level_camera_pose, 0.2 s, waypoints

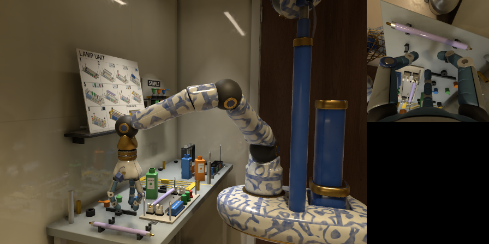R -177 343 907, 0 100 2, -82 -1 57, 46, tips 0 -31 147, 27 16 147, -27 16 147. Base. Camera 430, 0 8 100, 100 0 0
R456586477500600502418499557046t500500500i500500500m500500500 B500500500

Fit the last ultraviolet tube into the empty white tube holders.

R451590468500600500433500575046i500501500
